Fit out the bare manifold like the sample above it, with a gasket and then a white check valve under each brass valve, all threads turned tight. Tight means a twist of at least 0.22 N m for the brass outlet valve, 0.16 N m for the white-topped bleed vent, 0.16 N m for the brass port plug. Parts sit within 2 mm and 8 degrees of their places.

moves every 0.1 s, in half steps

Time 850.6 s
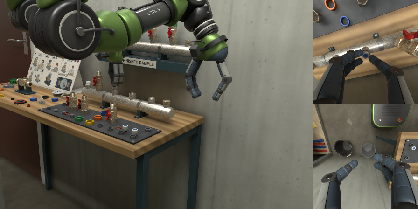C516 R531548436500600500416500554037t500472646i512527647m488527647e455509387 L454569558500600500448500585011t500515646i512486647m488486647e400503484

Lt500495500
Lt500495500m500506500
Lt500495500i500506500m500506500
L498504498t500495500i500505500
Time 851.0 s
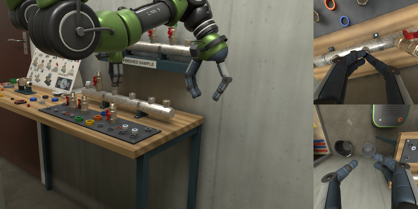C516 R531548437500600500416500554037t500472646i512527647m488527647e455509387 L454569558500600500448500585000t500509646i512493647m488493647e400503484

L498514498t500497499i500503499m500503499
L498526498t500490495i500508496m500508496
L498534498t500484492i500513494m500513494
L498534498t500480489i500514493m500515493
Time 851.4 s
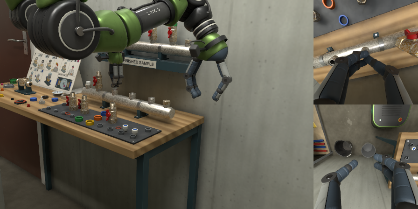C516 R531548436500600500416500554037t500472646i512527647m488527647e456509387 L454570558500600501448499585000t500503643i512499644m488499644e400503485

L497530497
Lt500484491
hold
hold
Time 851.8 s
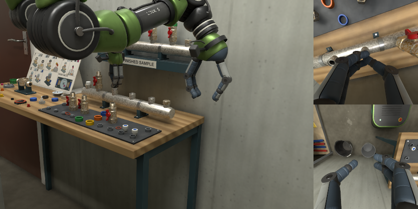C516 R531548436500600500416500554037t500472646i512527647m488527647e456509387 L454571558500600501448499585000t500502642i512499644m488499644e401503485

L497516495t500487494i500509496m500509496
L497506495t500500499i500497500m500497500
L497498495t500515502i500484502m500484502
L497488495t500520503i500480503m500479503
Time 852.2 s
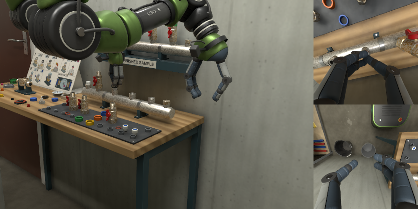C516 R531548437499600500416500554037t500472646i512527647m488527647e456509387 L454571558500600500448500585000t500508643i512493644m488494644e400503485

L497464495m500482503
L499442486500502500500t500510502i500487502m500489502
L501434461500506500500i500495500m500496500
L504444429500508500500
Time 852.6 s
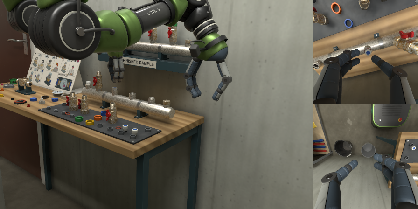C516 R531548436500600500416500554037t500472646i512527647m488527647e455509387 L454562554500600500450500586027t500522646i512478647m488479647e399504482

L506470402500510500500
L508498383500510500500
L510522375498510500500
L511532370498510500500i500501500
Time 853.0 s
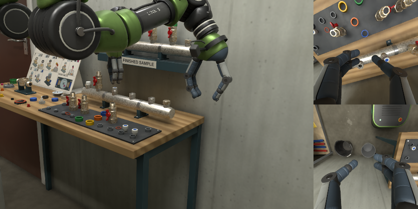C516 R531548436500600500416500554037t500472646i512527647m488527647e455509387 L456562535500600501455499589027t500523646i512478646m488479646e392507473

L509536371498510500500
L509536377500510500500
L507530396500508498500
L504522421
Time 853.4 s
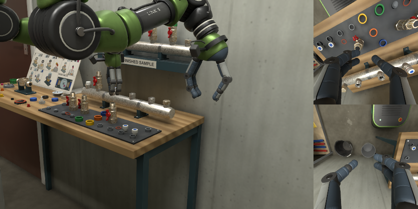C516 R531548436500600500416500554037t500472646i512527647m488527647e456509387 L458567516500600501459499591026t500523646i512479646m488479646e386509466

L501512452
hold
hold
hold
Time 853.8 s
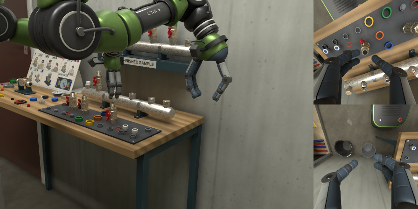C516 R531548437499600500416500554037t500472646i512527647m488527647e456509387 L458569511501600501460500592026t500523646i512479646m488479646e384509465

hold
L500520500
L500540500498500502500
L500552498
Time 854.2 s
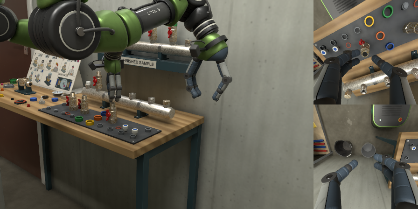C516 R531548436500600500416500554037t500472646i512527647m488527647e456509387 L459573511500600500460500592026t500523646i512479646m488479646e385509465

L498548500
L498534498
hold
hold
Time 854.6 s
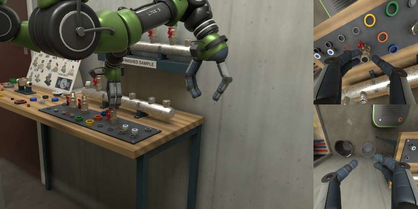C516 R531548437499600500416500554037t500472646i512527647m488527647e456509387 L459578511499600500460500592026t500523646i512479646m488479646e386509465

hold
Lt500495500i500503500m500504500
Lt500494500i500504500m500505500
Li500504500
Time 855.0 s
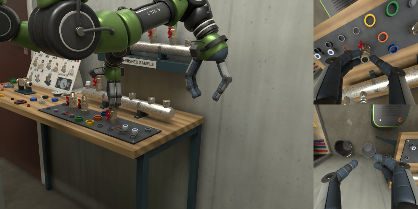C516 R531548436499600500416500554037t500472646i512527647m488527647e456509387 L459578511499600500460500592019t500518646i512481646m488482647e386509465

Lt500494500i500504500m500505500
Lt500494500i500504500m500505500
Lt500499499i500504500m500505500
Lt500498499i500501500m500501500
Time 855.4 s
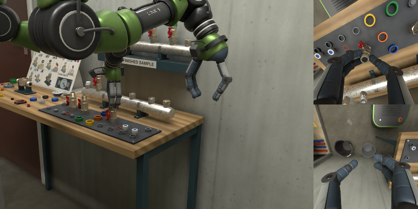C516 R531548436500600500416500554037t500472646i512527647m488527647e456509387 L459578511500600500460500592014t500516646i512484647m488485647e386509465

Lt500495498i500502499m500503499
Lt500490497i500504499m500505498
Lt500489496i500506498m500507497
L498496502t500491497
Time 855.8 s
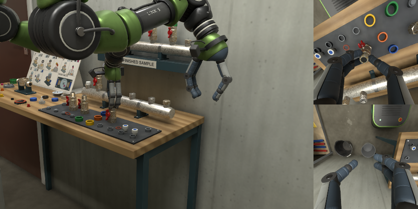C516 R531548436499600500416500554037t500472646i512527647m488527647e456509387 L459578511500600500460500592012t500513645i512483647m488484647e386509465

L497476513500496498500i500508497m500509496
L496454530500490498500
L493436561500476498500
L490430591498462498500
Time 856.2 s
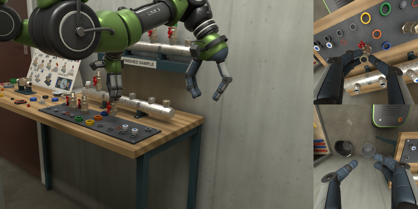C516 R531548436500600500416500554037t500472646i512527647m488527647e456509387 L458571517501600499453501588012t500513645i512483647m488484647e387509466

L486430610497452497500
L486432618497448497500
L484434619497446497500
L484434619498446498500
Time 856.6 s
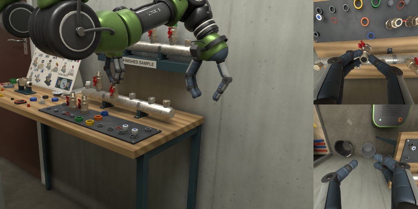C516 R531548437499600500416500554037t500472646i512527647m488527647e456509387 L456559537503600497428504569012t500514645i512483647m488484647e395506475

L484434617498448498500
L485440612498450498500
L489468587500464498500
L493498559
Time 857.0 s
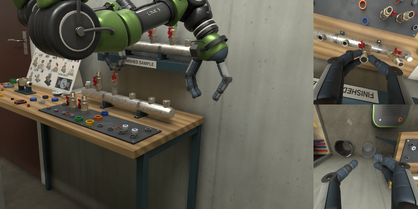C516 R531548437499600500416500554037t500472646i512527647m488527647e455509387 L454552555505600497412506548012t500514645i512483647m488484647e404501488

L494512528
hold
hold
hold
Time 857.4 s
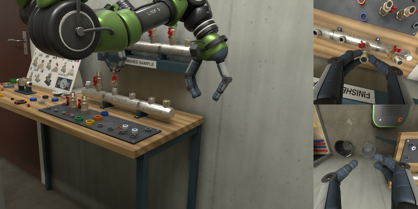C516 R531548436500600500416500554037t500472646i512527647m488527647e455509387 L454553558505600497412506547012t500514645i512483647m488484647e405500490

hold
hold
L500514498500498500500
L500526498500496500500
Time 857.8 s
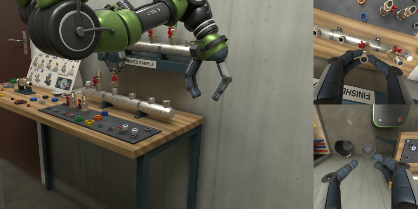C516 R531548437500600500416500554037t500472646i512527647m488527647e455509387 L454555558505600498412506546012t500514645i512483647m488484647e405500490

L498532498
L498524498
L498514498
hold
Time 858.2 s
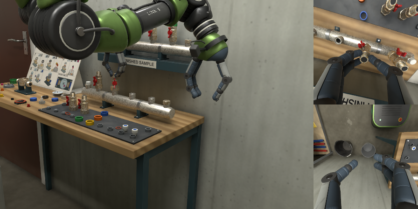C516 R531548437500600500416500554037t500472646i512527647m488527647e455509387 L454559558505600498411506545013t500514645i512483647m488484647e405500490

hold
L500498498
hold
hold
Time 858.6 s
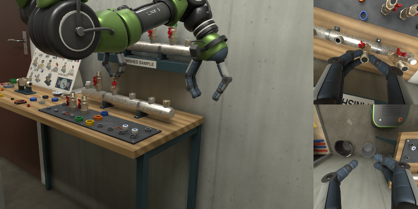C516 R531548437500600500416500554037t500472646i512527647m488527647e455509387 L454559558505600497411506545013t500514646i512484647m488485647e405500490

Lt500504500i500497500m500497500
Lt500510503i500493502m500493502
hold
L500500498t500510503i500493502m500493502
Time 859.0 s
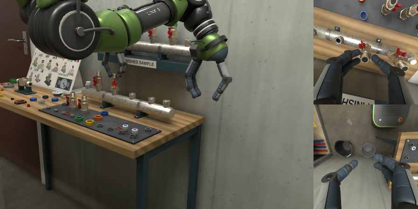C516 R531548436500600500416500554037t500472646i512527647m488527647e455509387 L454559558505600498411506545027t500523648i512478648m488479648e405500490

Lt500510502i500493502m500493502
L498500498t500508501i500493501m500493501
Lt500507500i500493501m500493501
Lt500506500i500494501m500494501
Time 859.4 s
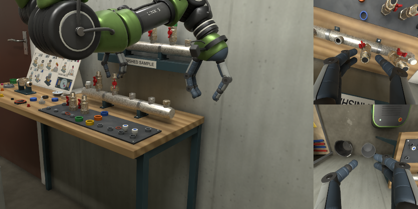C516 R531548437500600500416500554037t500472646i512527647m488527647e455509387 L454559558505600498411506545044t500533649i512471650m488471650e405500490

Lt500506499i500494500m500494500
Lt500506499i500495500m500495500
Lt500506500i500495500m500495500
Lt500507500i500495500m500495500
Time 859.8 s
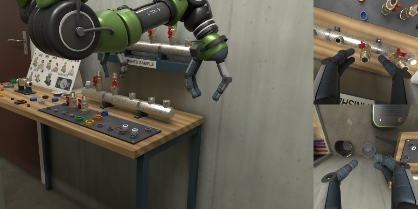C516 R531548436500600500416500554037t500472646i512527647m488527647e455509387 L454559558505600498411506545057t500540649i512465650m488465650e405500490

Lt500507500i500495500m500495500
Lt500506499i500495500m500495500
L502500500500508500500t500507497i500489497m500488497
L511502502500522502500t500513497i500482497m500481497
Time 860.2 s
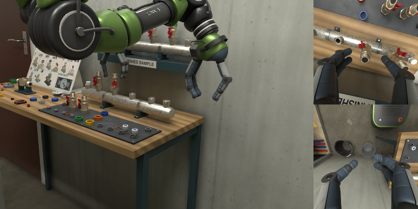C516 R531548437500600500416500554037t500472646i512527647m488527647e455509387 L454559558505600497412506547073t500548647i512457649m488457649e405500490

L523506503503536503500t500512498i500483497m500483497
L540512503503544505500
L552522492505546505500t500504499i500495499
L562534474505548505500
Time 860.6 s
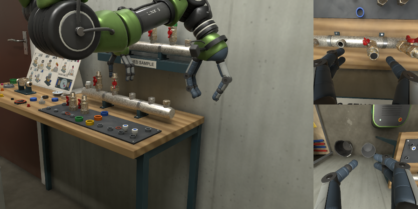C516 R531548437500600500416500554037t500472646i512527647m488527647e455509387 L461562558501600498427502568098t500558646i512443647m488443647e408499490

L559536454505540503500
L552528439502526502500
L533518429
L509508424
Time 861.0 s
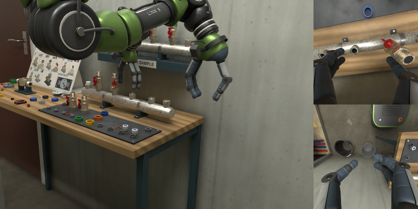C516 R531548436499600500416500554037t500472646i512527647m488527647e455509387 L469567548500600500438500578099t500559645i512443647m488443647e410499486

L482504432
L457502446
L440500473
L432500499500500500500
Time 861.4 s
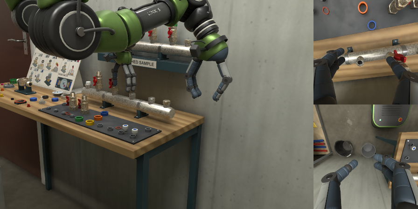C516 R531548436499600500416500554037t500472646i512527647m488527647e455509387 L463567540500600500438500579098t500558645i512443647m488443647e403504479

L441500528
L458500551t500501500
L484500563
L510500563
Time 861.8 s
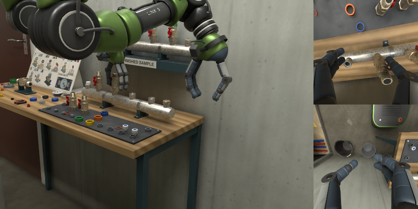C516 R531548436500600500416500554037t500472646i512527647m488527647e456509387 L457568548500600500438500578097t500557646i512443647m488443647e399504480

L536498551t500503500
L557498532
L563498504
L560498476
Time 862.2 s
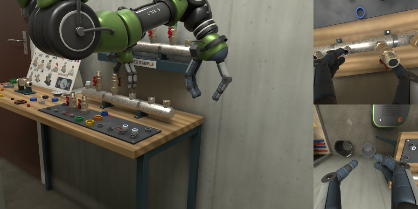C516 R531548437500600500416500554037t500472646i512527647m488527647e455509387 L466568553500600500438500578101t500561645i512443647m488443647e408500487

L544498451
L522498435t500498500
L493498434t500497500
L466498440
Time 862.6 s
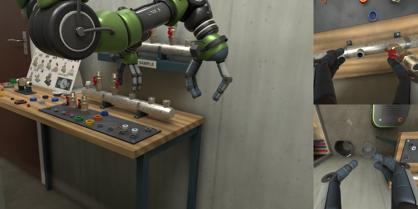C516 R531548437499600500416500554037t500472646i512527647m488527647e455509387 L470568544500600500438500578101t500561645i512443647m488443647e409501483

L446500461t500496500
L433500485
L434500515
L445500539
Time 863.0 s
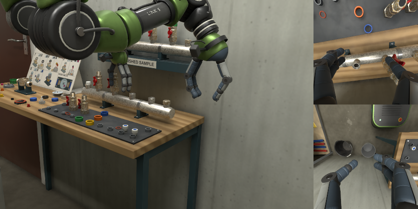C516 R531548436499600500416500554037t500472646i512527647m488527647e455509387 L459568541500600500438500579096t500556645i512443647m488443647e400505478

L468500559t500502500
L497500566
L524498560t500504500
L545498543t500504500
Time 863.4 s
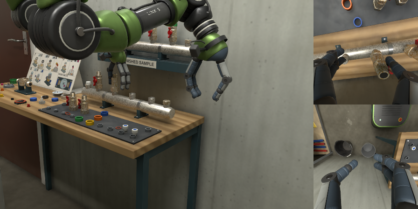C516 R531548437500600500416500554037t500472646i512527647m488527647e456509387 L459568552500600500438500578097t500557646i512443647m488443647e402503483

L560498519
L564498492t500502500
L553498463
L534498443t500499500
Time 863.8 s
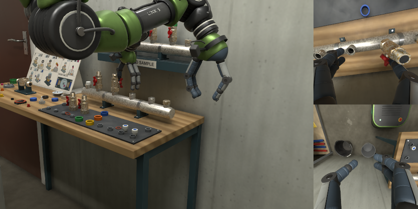C516 R531548437500600500416500554037t500472646i512527647m488527647e455509387 L469568550500600500438500578102t500562645i512443647m488443647e410499487

L510498434
L481500435t500497501
L455500449t500496501
L438500469t500496501
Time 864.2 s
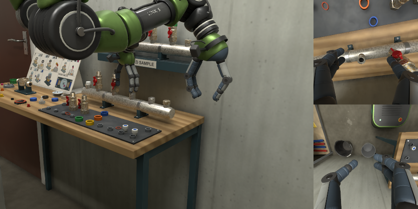C516 R531548436499600500416500554037t500472646i512527647m488527647e455509387 L466568540500600500438500579099t500559646i512443647m488443647e405503481

L434500499
L438500526t500498500
L456500549
L480500564t500502499
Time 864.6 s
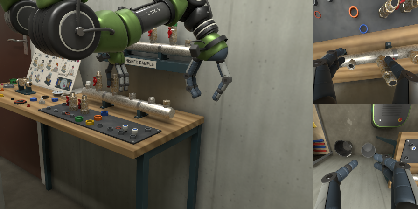C516 R531548436499600500416500554037t500472646i512527647m488527647e455509387 L457568545500600500438500578095t500555646i512443647m488443647e399505478

L508500564
L535498556t500504499
L553498533t500504499
L563498508t500504499
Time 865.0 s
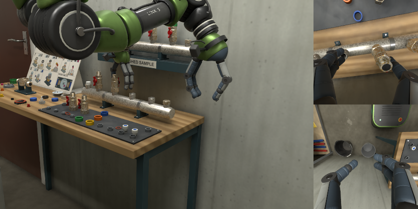C516 R531548437500600500416500554037t500472646i512527647m488527647e456509387 L462568553500600500438500578099t500559645i512443647m488443647e405501486

L561498478
L549498454
L523498437t500498501
L495498433t500496501
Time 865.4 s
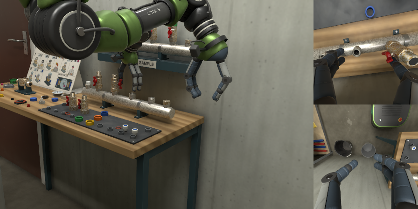C516 R531548437500600500416500554037t500472646i512527647m488527647e455509387 L470568546500600500438500578104t500564644i512443647m488443647e410500485

L472498441t500495502
L455500457t500494501
L451502474t500495501
L455502490t500495501
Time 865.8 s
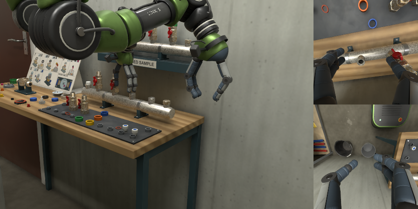C516 R531548436499600500416500554037t500472646i512527647m488527647e455509387 L466568540501600501439500579098t500558645i512443647m488443647e403504479

L462502496
L467504497
L470504497t500501500
L472506494t500503499
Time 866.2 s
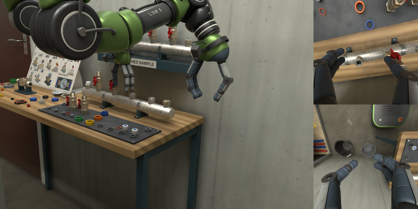C516 R532548436499600500416499554037t500472646i512527647m488527647e455509387 L463567541501600501441500581093t500553647i512443647m488443647e401505478

Lt500505499
Lt500506499
Lt500507499
Lt500508499
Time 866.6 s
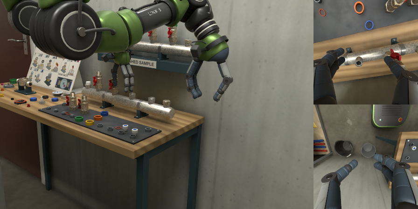C516 R532548436499600500416499554037t500472646i512527647m488527647e455509387 L463567541501600501441499581093t500553646i512443647m488443647e400505478

L480506494t500500499i500504500m500504500
L492506492t500491499i500512500m500512500
L508506490i500512500
L519500492t500489500i500512500m500512500
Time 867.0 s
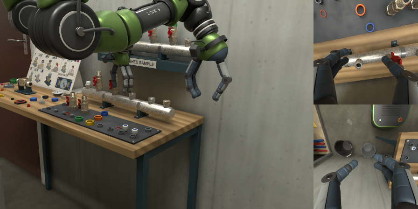C516 R531548437500600500416500554037t500472646i512527647m488527647e455509387 L463568539500600500439500579076t500546646i512453647m488453647e401505478

L526492496t500489500i500512500m500512500
L518482488498502500500t500495500i500511500m500511500
L506476474496512501500t500495500i500505500m500505500
L496482456494530499500t500498500i500501500m500501500
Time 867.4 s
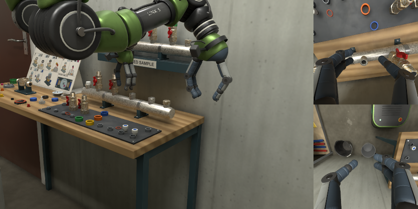C516 R531548437499600500416500554037t500472646i512527647m488527647e455509387 L466566537500600499442501581058t500538646i512463647m488463647e403504479

L491500441490548500500t500491498i500505499m500505499
L489514433487558499500t500499500i500501500m500501500
L489520433485562499500t500492499i500507499m500507499
L491522432485564499500t500503500i500500501m500499500
